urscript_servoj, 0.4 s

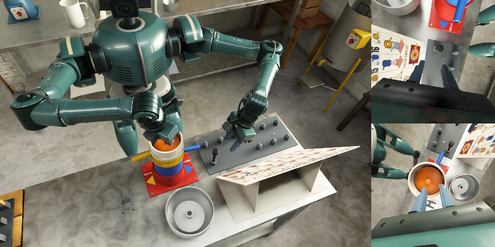R joints 107 20 -88 87 -62 90 -57, 431 -5 296, -15 21 -97, 81 58 0, 30. L joints 84 60 -82 105 -82 84 -48, 446 239 162, -2 -24 -97, -100 4 1, 42. Torso joints 414. Base. Camera 844 -93 926, -57 21 -80, 35 94 1
servoj([1.8636, 0.3494, -1.5444, 1.5150, -1.0789, 1.5694, -0.9896]) # right
rq_move(185) # right
servoj([1.4655, 1.0407, -1.4357, 1.8258, -1.4239, 1.4658, -0.8380]) # left
rq_move(157) # left
set_torso([0.414])
set_base([0.000, 0.000, 0.0000])

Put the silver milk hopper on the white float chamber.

servoj([1.8181, 0.2725, -1.5893, 1.2081, -1.1152, 1.6161, -1.2239]) # right
servoj([1.4551, 1.0303, -1.4592, 1.9785, -1.5663, 1.3668, -0.2211]) # left
